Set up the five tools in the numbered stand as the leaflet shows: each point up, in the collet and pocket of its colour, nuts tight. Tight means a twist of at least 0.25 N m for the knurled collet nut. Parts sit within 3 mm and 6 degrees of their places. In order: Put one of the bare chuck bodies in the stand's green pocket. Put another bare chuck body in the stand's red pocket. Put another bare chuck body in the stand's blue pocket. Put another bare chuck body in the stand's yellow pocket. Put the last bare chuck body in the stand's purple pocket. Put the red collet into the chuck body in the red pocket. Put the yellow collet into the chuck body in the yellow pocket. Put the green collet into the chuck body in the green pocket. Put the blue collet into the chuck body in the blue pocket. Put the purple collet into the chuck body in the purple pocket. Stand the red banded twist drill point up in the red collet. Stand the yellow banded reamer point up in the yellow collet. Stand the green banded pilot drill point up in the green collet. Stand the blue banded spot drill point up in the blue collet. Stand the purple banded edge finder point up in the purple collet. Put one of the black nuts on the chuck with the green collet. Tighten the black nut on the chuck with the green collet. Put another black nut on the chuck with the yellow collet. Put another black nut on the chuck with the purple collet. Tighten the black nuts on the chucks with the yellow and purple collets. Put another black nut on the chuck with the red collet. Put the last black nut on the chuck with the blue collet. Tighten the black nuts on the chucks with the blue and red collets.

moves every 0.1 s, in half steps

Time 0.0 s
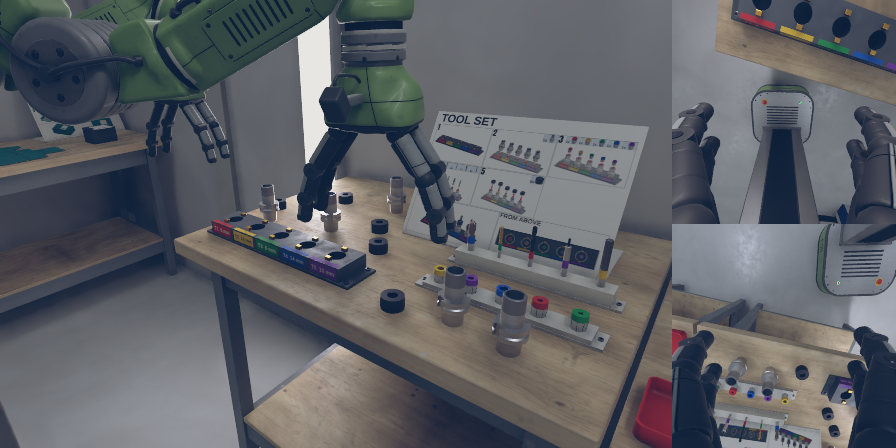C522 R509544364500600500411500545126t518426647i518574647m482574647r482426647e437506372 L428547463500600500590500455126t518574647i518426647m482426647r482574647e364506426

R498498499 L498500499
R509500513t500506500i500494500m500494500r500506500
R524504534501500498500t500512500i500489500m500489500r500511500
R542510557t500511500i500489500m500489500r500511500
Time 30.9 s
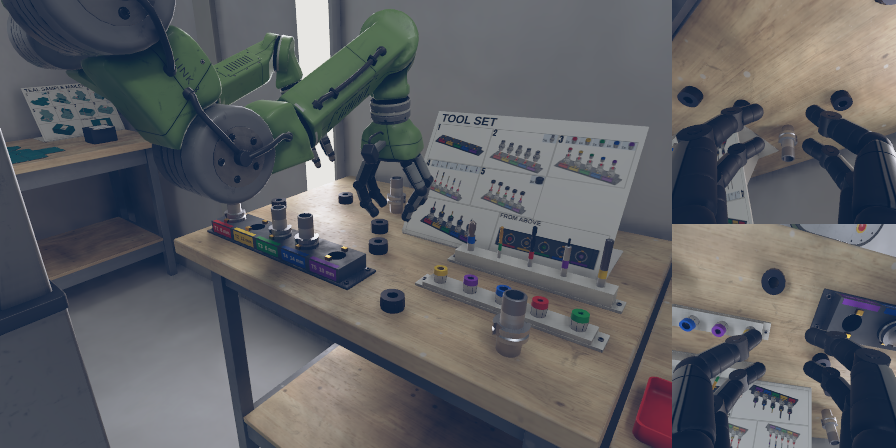C522 R522566428506599512411500546040t518472646i518528647m482527647r482473646e468527367 L490565519534594507481500598039t519527647i518473646m482473646r482527646e418522458

L498498499
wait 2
R498506499e500508500 L498506499e501506503
R498520499e500522500 L498520499e501520503
R498536499e500536500 L499536497e502536501
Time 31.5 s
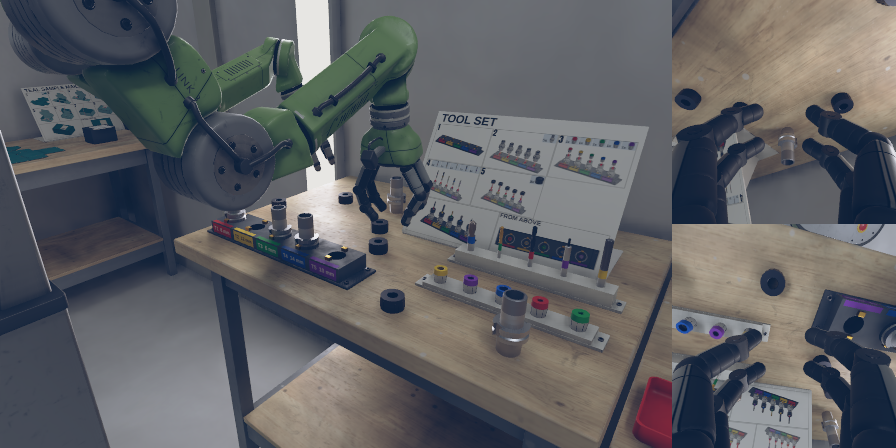C522 R522569428506599512411500546040t518472646i518528647m482527647r482473646e468529367 L490569519534594507481500598039t519527647i518473646m482473646r482527646e418524459

R499548497e500544500 L501548498e500544500
R499552497e498546499 L500550500e500546500
R501548498e500546500 L498546499e500544500
R498544499e500544500 L498542499e500544500
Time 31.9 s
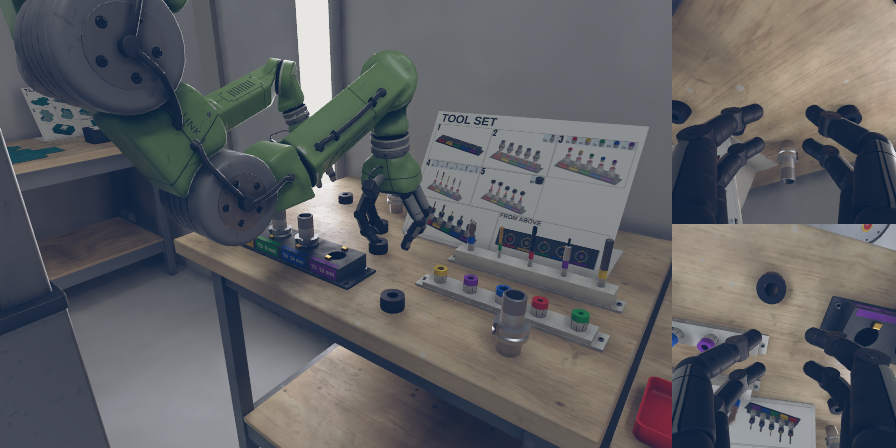C522 R522580428506599512411500546040t518472646i518528647m482527647r482473646e468538366 L490579519534594507481500598039t519527647i518473646m482473646r482527646e418533458

R498540499e500544500 L499542497e500544500
R498542499e500544500 L499542497e502544501
R498538499e501544503 L499538497e502542501
R499528497e503538503 L498526499e503538503
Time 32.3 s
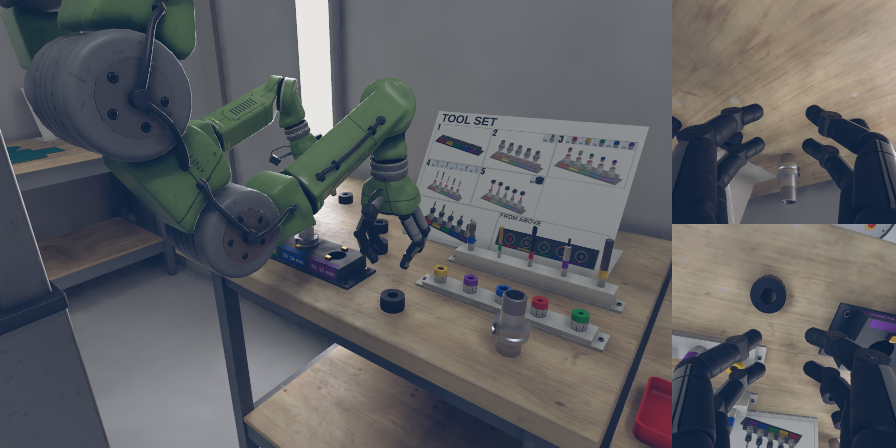C522 R522589428506599512411500546040t518472646i518528647m482527647r482473646e468547366 L490588519534594507481500598039t519527647i518473646m482473646r482527646e418543458

L498512499
hold
hold
hold
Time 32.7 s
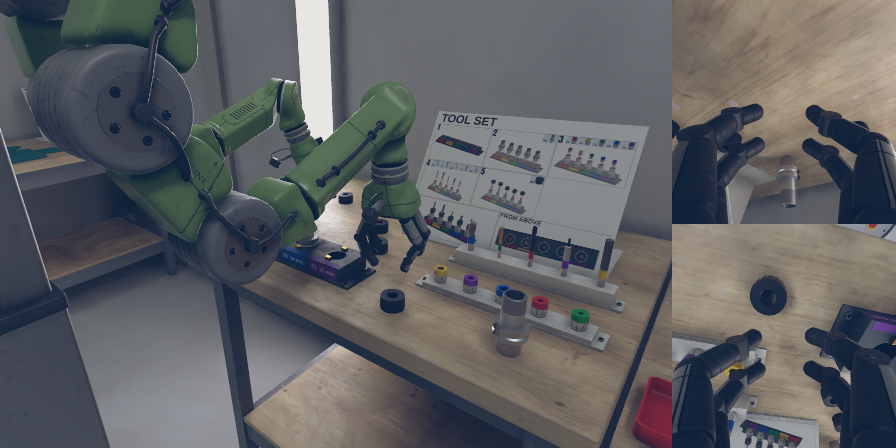C522 R522589428506599512411500546040t518472646i518528647m482527647r482473646e468550367 L490589519534594507481500598039t519527647i518473646m482473646r482527646e418545459

hold
R521494492500504500500 L506480500501492498500
R543486482500510500500 L520462504501484496500
R566478468501516498500 L543454511502478492500
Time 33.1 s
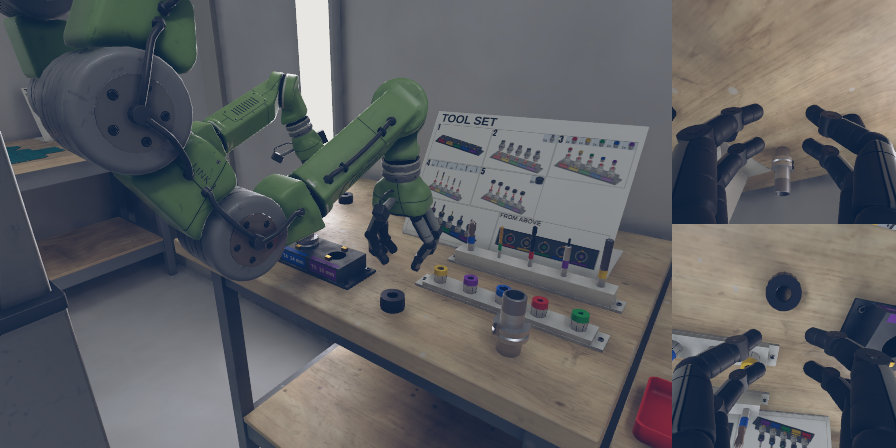C522 R528587426507599512414500550040t518472646i518528647m482527647r482473646e470549368 L493584520535593510473500596039t519527647i518473646m482473646r482527646e419545459

R578474459500520500500 L564458518503472490500
R582470452500522500500 L581462523503470490500
R580468445498524499500 L587470525505472491500
R574468437499524497500 L588476525505472491500
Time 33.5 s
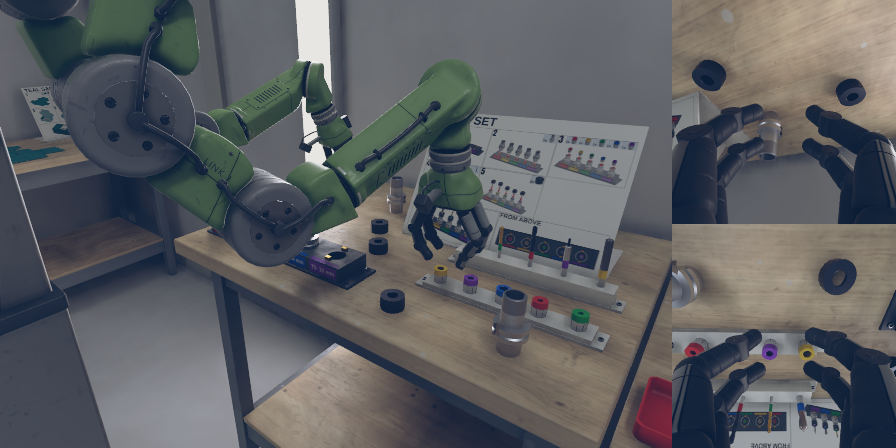C522 R546581415508599511423499564040t518472646i518528647m482527647r482473646e477547372 L510577525537591520454500589039t519527647i518473646m482473646r482527646e428540463

R569468431499522497500 L588478525505472491500
R559470424498522499500 L588476525507472492500
R552470420498522499500 L587478525507472492500
R542474417500522500500 L585484524507472492500
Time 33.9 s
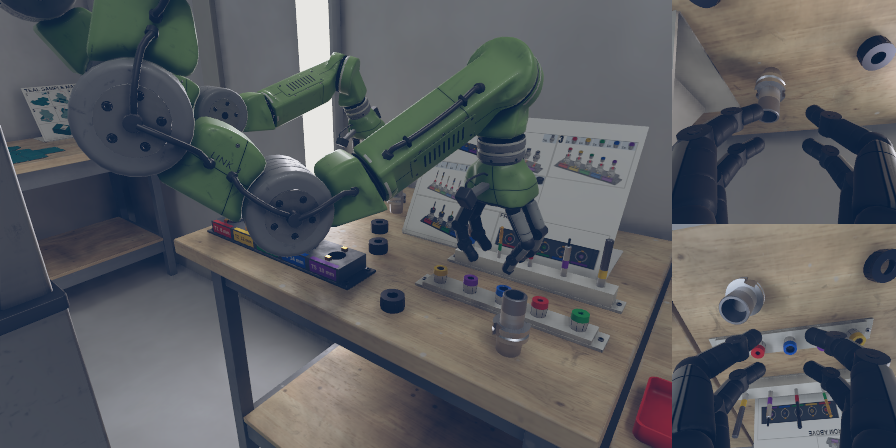C522 R558575399510599509434499575040t518472646i518528647m482527647r482473646e484543371 L529573531537588530437500577039t519527647i518473646m482473646r482527646e442530467

R535482421498522499500 L578494524507472492500
R522502442498520499500 L555506517506476494500
R511518466499514497500 L529516507506482494500
R500514485499508497500 L508514502
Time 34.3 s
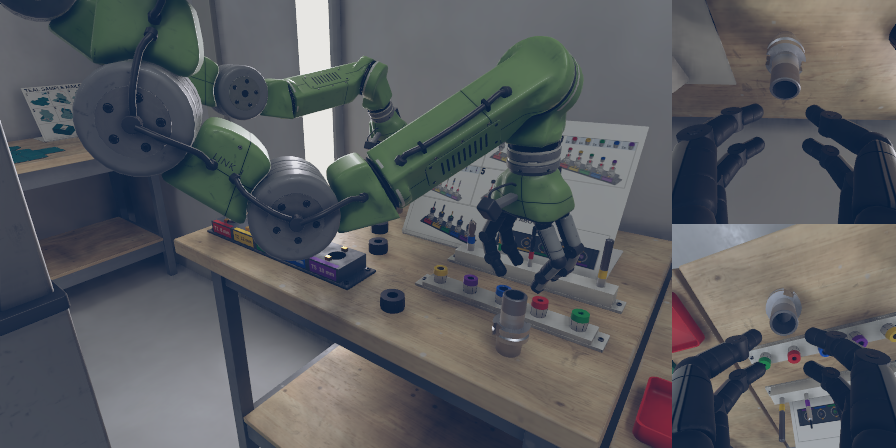C522 R563577388511599508444500583040t518472646i518528647m482527647r482473646e486543369 L540575534535585539425500566039t519527647i518473646m482473646r482527646e452521469

hold
R496498501 L496498501
hold
hold
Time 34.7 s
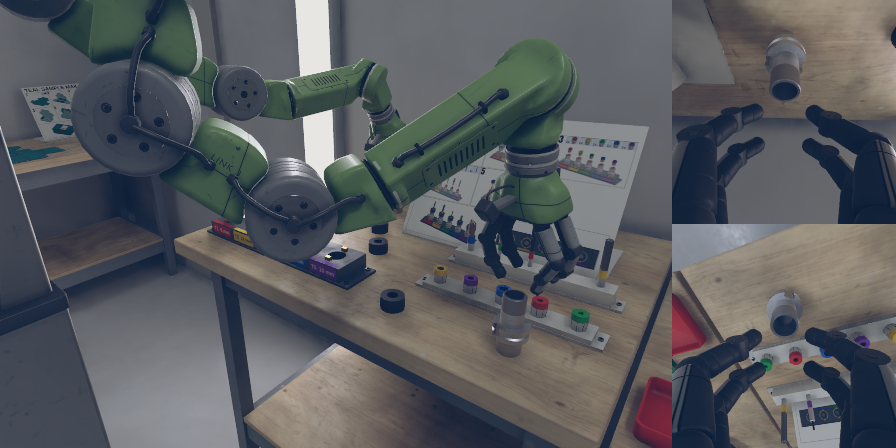C522 R563577388512599508445500583040t518472646i518528647m482527647r482473646e485544369 L540575535535585540425500566039t519527647i518473646m482473646r482527646e452522468

hold
hold
R496498501
hold
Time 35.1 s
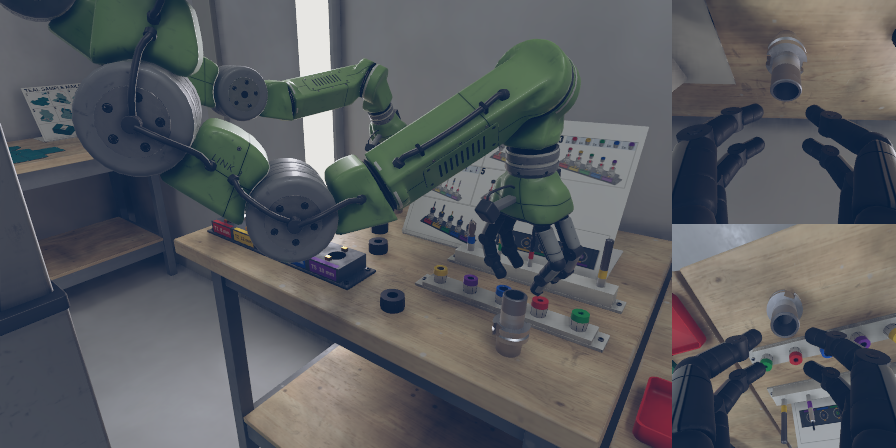C522 R563577388512599507445500583040t518472646i518528647m482527647r482473646e485544369 L540575535535585540425500566039t519527647i518473646m482473646r482527646e452522468

hold
hold
R497516501 L495516496500498500500
R499532502500502500500 L494532494500496500500
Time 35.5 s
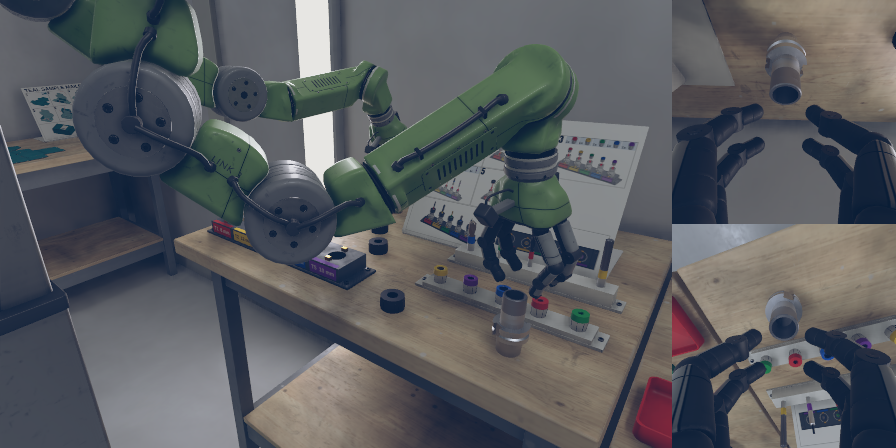C522 R563579388512599507445500583040t518472646i518528647m482527647r482473646e485544369 L540578534535585540425500566039t519527647i518473646m482473646r482527646e452522468

R500538500 L494540494500494500500
R498534499500502500500t500502500i500496500m500497500r500502500 L496534499t500497500i500502500m500502500r500498500
R496522499t500508500i500491500m500491500r500508500 L496522501t500491500i500508500m500507500r500493500
R496508501t500512500i500488500m500488500r500511500 L496510501t500488500i500512500m500511500r500489500
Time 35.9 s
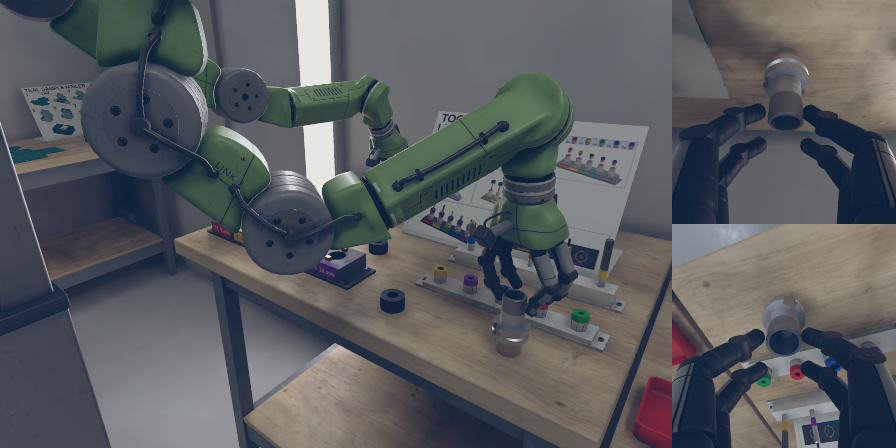C522 R563586389511599507446500584030t518477647i518523647m482523647r482477646e484547369 L539584534534585541423500564030t519522647i518477646m482477646r482523646e452523468

Rt500502500i500495499m500496499r500503500 L496500499t500499500i500502500m500502500r500498500
Rt500509496i500484493m500486494r500513495 Lt500494497i500509497m500508497r500492497
R498500499t500519491i500471485m500475487r500525488 Lt500483492i500523489m500520491r500480491
Rt500527487i500464480m500469482r500532482 Lt500473487i500535482m500532483r500468483
